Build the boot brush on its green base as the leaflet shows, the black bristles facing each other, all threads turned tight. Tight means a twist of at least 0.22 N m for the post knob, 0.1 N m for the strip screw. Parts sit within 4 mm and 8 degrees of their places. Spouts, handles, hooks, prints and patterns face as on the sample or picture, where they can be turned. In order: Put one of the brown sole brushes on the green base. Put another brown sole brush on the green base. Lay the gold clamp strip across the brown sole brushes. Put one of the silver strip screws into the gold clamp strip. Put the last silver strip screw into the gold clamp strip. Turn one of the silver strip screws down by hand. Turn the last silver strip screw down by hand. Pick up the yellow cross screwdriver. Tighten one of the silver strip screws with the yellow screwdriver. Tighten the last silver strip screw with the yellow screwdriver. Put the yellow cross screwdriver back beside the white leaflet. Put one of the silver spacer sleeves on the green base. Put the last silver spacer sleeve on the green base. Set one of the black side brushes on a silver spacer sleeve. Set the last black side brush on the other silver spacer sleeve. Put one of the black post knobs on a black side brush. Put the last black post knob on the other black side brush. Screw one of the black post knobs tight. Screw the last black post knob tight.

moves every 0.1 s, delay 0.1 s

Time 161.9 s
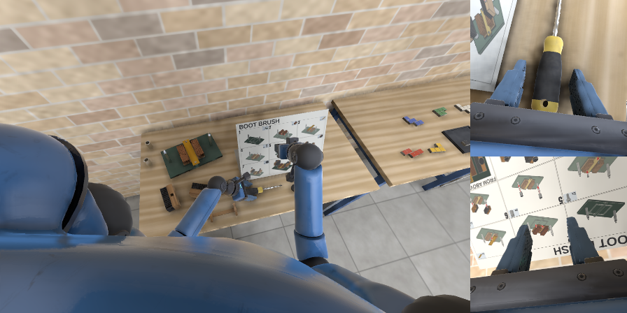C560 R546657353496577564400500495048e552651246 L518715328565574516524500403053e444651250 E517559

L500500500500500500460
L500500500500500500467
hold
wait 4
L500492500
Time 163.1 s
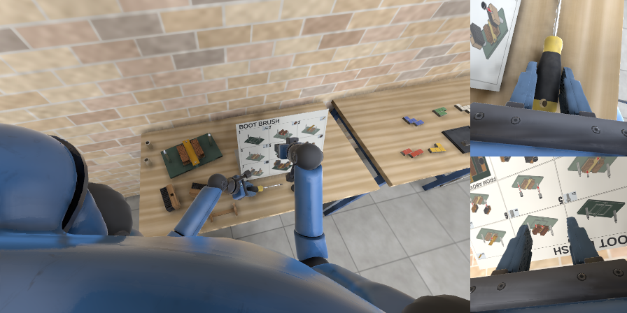C560 R546657353496577564400500495048e552651246 L518709328561578517523503403033e444651249 E517559

L479483508509503520500
L469480511510505524500
R499500500500499500500 L462477514510507526500
R497502499498495498500 L458475517508510526500
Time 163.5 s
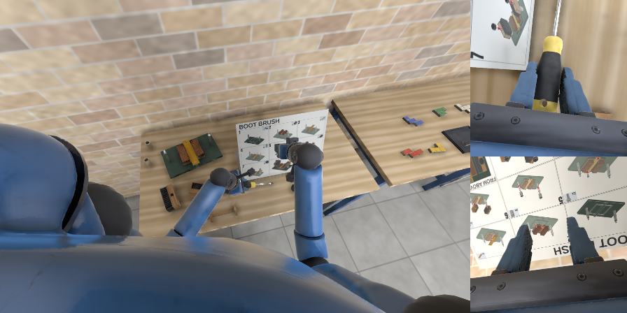C560 R546657353496577564400500494048e552651246 L505700333533591526511524404033e443651249 E517559

R494505498497489496500 L456473518506512526500
R486511497494481493500 L456472520505513526500
R477518495492474491500 L457471521504515526500
R470522494491469490500 L457470523502515526500
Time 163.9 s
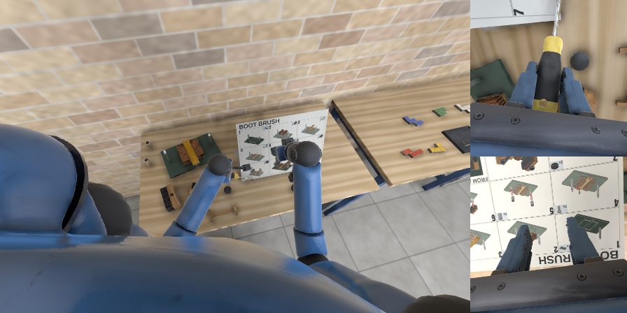C560 R539662352487583555406508467048e551650249 L485688341501595531481530407033e447652255 E517559

R467524492491466490500 L457469525501515525500
R466525491492465491500 L456469528500515524500
R465525490493465493500 L456471529500515524500
R464525490493465495500 L455475530501514524500
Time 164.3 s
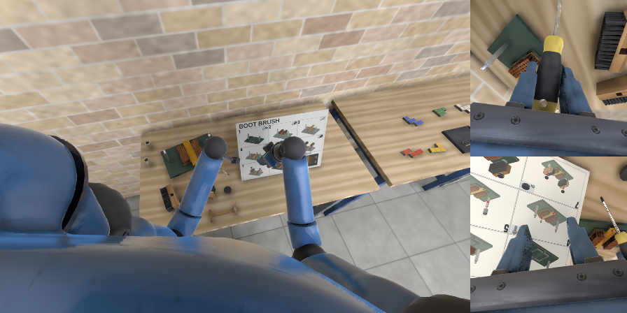C560 R524673348476591534438512423048e549648254 L466675353474590534451518415033e452652265 E517559

R465525489494464497500 L455479531501513523500
R465526488496464499500 L460487527503510522500
R465526488497464501500 L468495521505508519500
R466525489499464503500 L481501513504506514500
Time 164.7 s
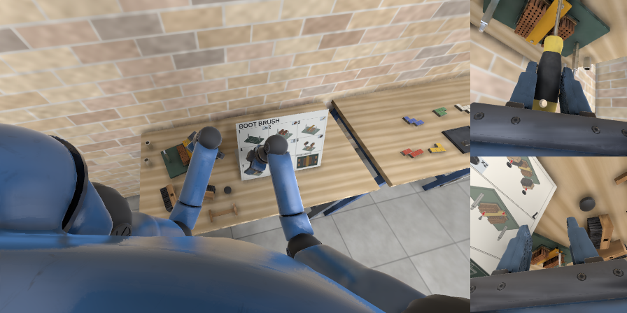C560 R508685343466593510489507401048e546646260 L449669364453577543435503424033e453652268 E517559

R467525488500465504500 L492504506503504509500
R472522489501469505500 L498503502502502504500
R479516492502474506500
R487510495502481504500
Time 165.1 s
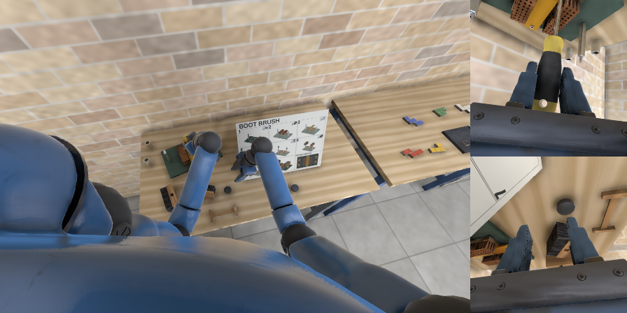C560 R496695338458591492536509407048e542643266 L447670366448572547433500426033e452652266 E517559

R493505498502487502500
R497502499502494502500
R500500500501499501500
hold
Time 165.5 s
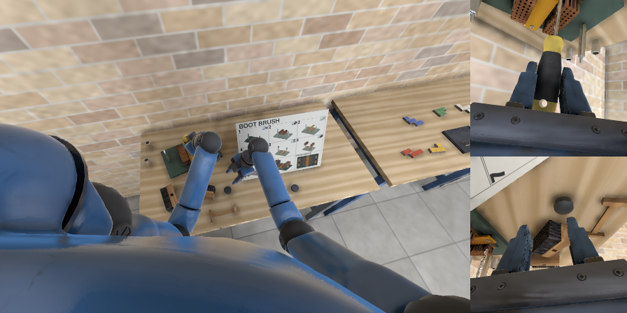C560 R494697338457590489546512412048e542643267 L447670366449572547433500426033e452652266 E517559

hold
L499501495504500499500
L499503490508500499500
L500504492
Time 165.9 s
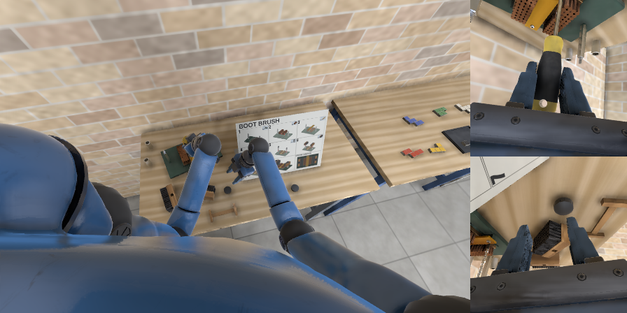C560 R494697338457590489546512412048e542643267 L447671364449569551433505426033e450652261 E517559

L500504497502500500500
L500504500
R500500500 L500506501
hold
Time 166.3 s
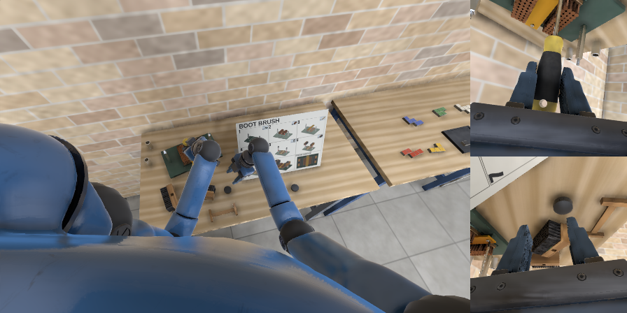C559 R494697338457590490546512412048e541643268 L447672364449568553433506426033e450652261 E517559

L500507501
hold
hold
L499502501
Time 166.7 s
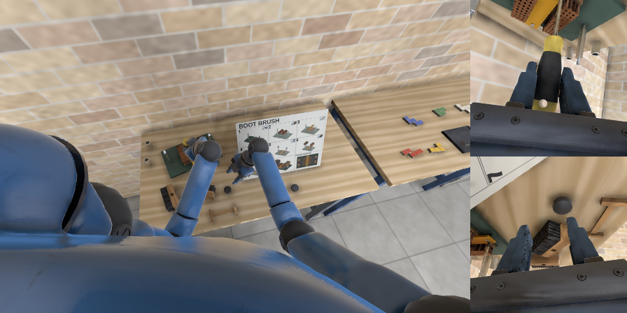C559 R494697338457590490546512412048e542643268 L447671364449567553433506426033e450652261 E517559

L499499501
L499498501
hold
hold
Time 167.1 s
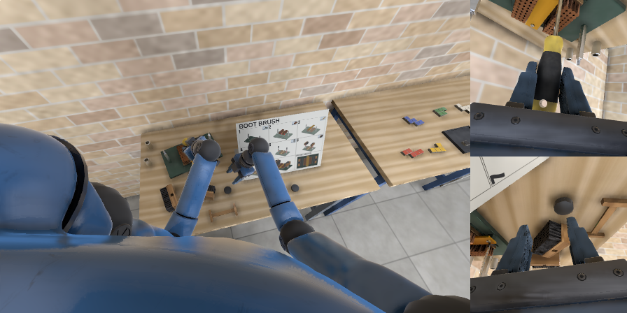C560 R494697338457590489546512412048e542643267 L447671363449569552433506426033e450652260 E517559

hold
hold
L497500499503500499500
L494501498505500498500
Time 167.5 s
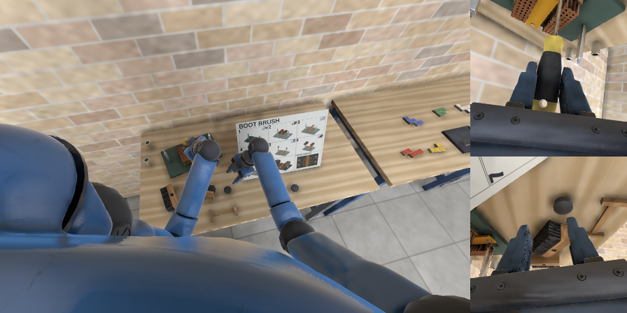C560 R494697338457590490546512412048e542643267 L446671363450568554433508426033e449652259 E517559

L495502498504500499500
L498503498
L500504499
L500505500
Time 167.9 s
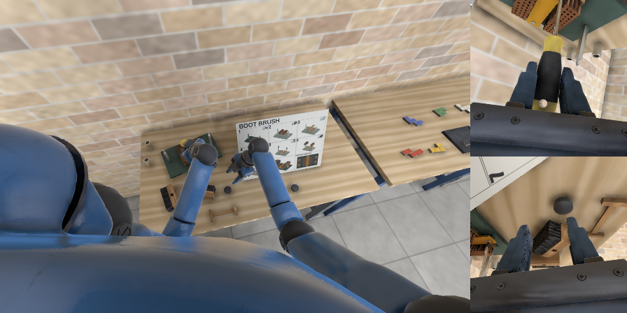C560 R494697338457590490546512412048e542643267 L445672363451566556433512427033e449652257 E517559

hold
hold
hold
L499500501
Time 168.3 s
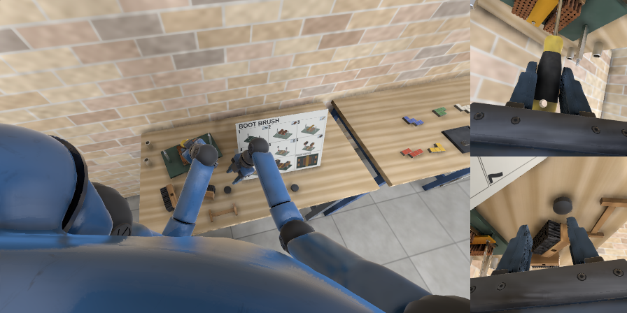C559 R494697338457590490546512412048e541643268 L445672363450566556433512427033e448652257 E517559

L499497501
L499496500
hold
hold
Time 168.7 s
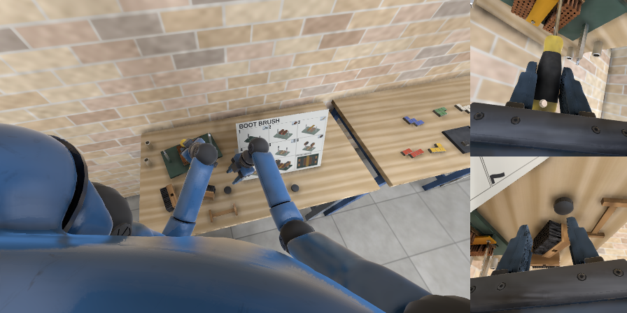C560 R494697338457590489546512412048e542643267 L445671362450567556433511427033e449652256 E517559

hold
L500499500
hold
L501499502
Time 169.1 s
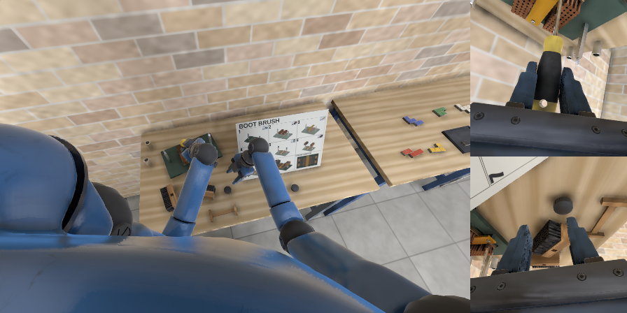C560 R494697338457590490546512412048e542643267 L445671363450566556433511427033e449652257 E517559

L502499506498500501500
L503500506497500501500
L502503502
L500504500
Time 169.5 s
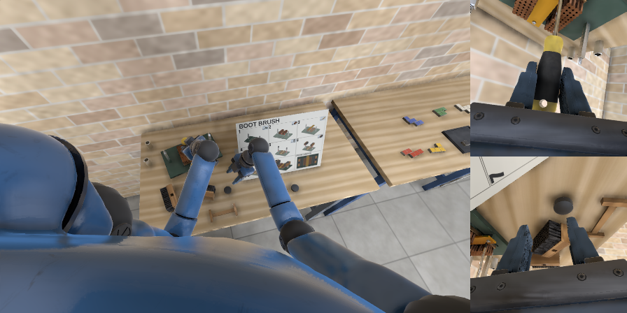C560 R494697338457590490546512412048e542643267 L446671364450567554433509426033e450652260 E517559

L500505499
L500506500
L499506500
hold
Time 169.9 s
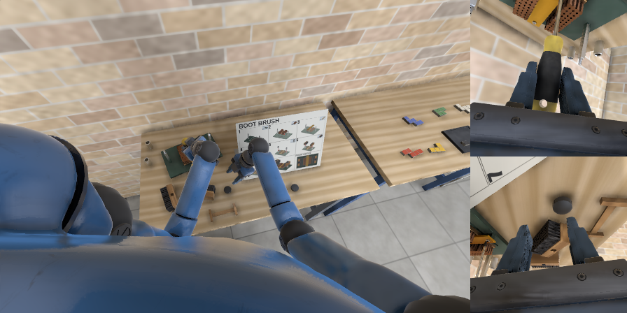C559 R494696338457590490546512412048e542643268 L446672365449567555433509427033e450652260 E517559

hold
hold
L499502501
L499498501
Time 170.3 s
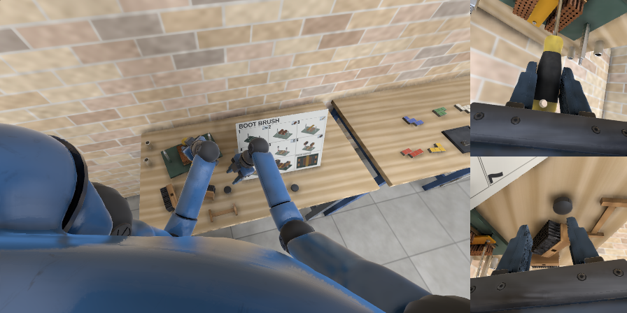C559 R494697338457590490546512412048e541643268 L446671365449567555433509427033e449652260 E517559

hold
L500498500
hold
hold
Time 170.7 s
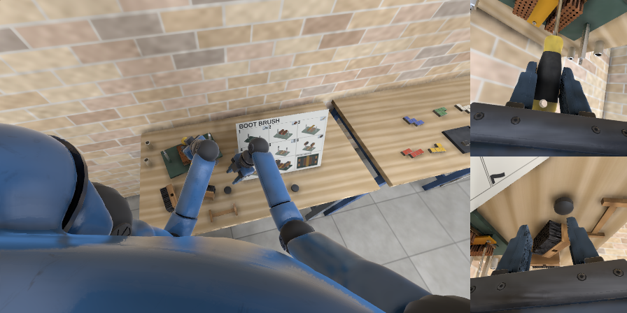C560 R494697338457590489546512412048e542643267 L446671364450568554433509426033e450652260 E517559

hold
hold
L498500498
L497501497
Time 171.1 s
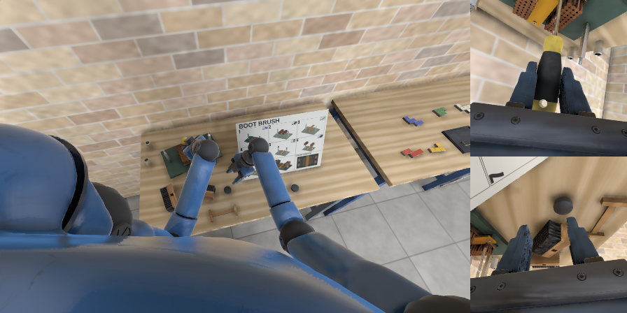C560 R494697338457590490546512412048e542643267 L445671364450568554433509427033e450652259 E517559

L498502497
L499503498
L500504499
L500506500
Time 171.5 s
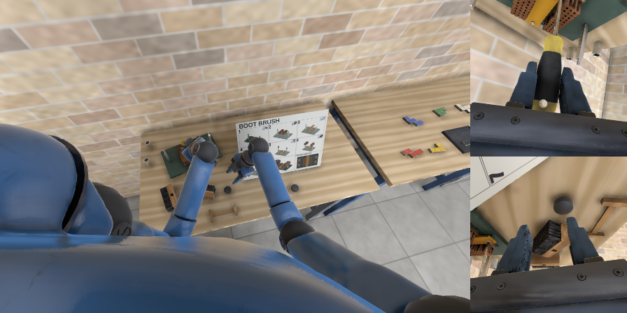C560 R494697338457590490546512412048e542643267 L445672364450567554433509427033e449652259 E517559

hold
L499505500499500501500
hold
hold
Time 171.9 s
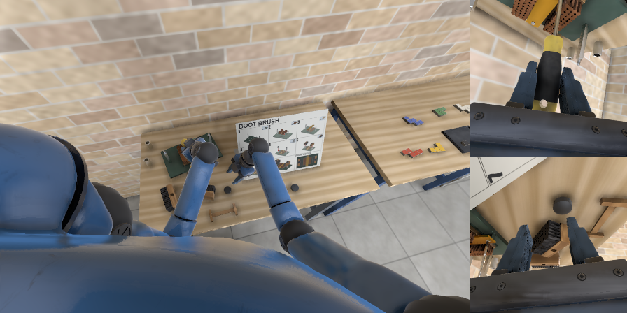C559 R494697338457590490546512412048e541643268 L445672364450567555433510427033e449652259 E517559

L498504501499504500500
L498503501499508500500
L498503501499512501500
L498503502499514501500
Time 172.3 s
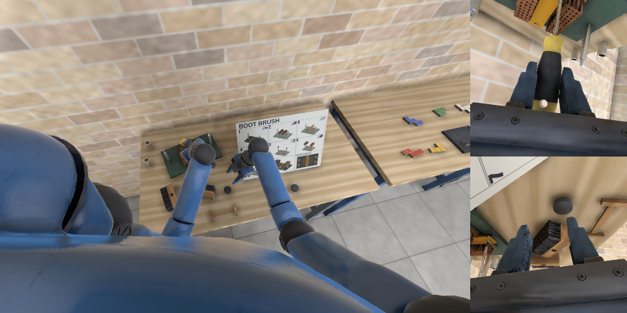C560 R494697338457590490546512412048e541643268 L445672364455567559427510433033e448652256 E517559

L498503502499515501500
L498503502499515501500
L498503502499515501500
L499503502499515501500
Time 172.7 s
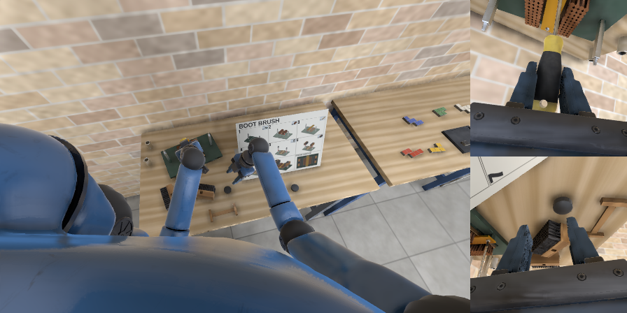C559 R494697338457590490546512412048e542643268 L444672365469567568413510451033e447652250 E517559

L499503502499516501500
L499503502499514501500
L499503501499508501500
L499503501499503501500
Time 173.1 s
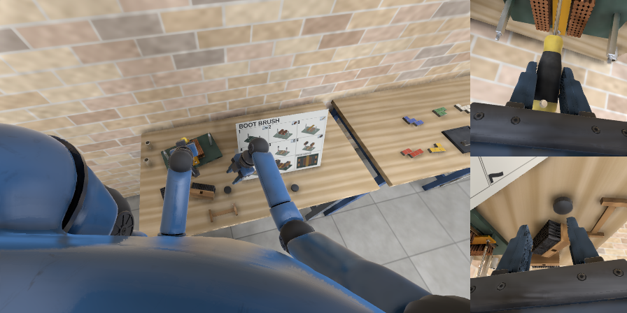C560 R494697338457590490546512412048e542643268 L444672365484567573405510470033e449651245 E517559

hold
hold
L499503501500504501500
L499503501500508501500
